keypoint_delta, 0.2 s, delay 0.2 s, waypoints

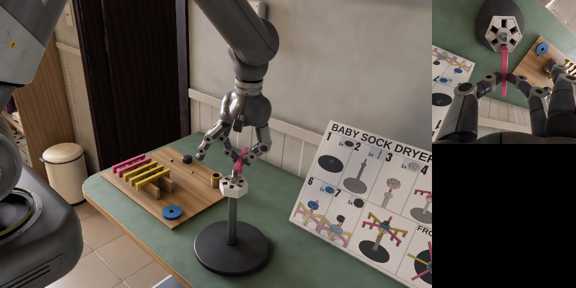R 66 428 762, -3 99 12, -95 -7 30, 6, tips 0 -16 175, 30 96 176, 0 13 178, -30 102 174. Base. Camera 1497, 0 46 89, 100 -1 0

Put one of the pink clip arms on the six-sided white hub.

R500509500494500501506501498t500513495i500500500m500479490r500505497 B501500500
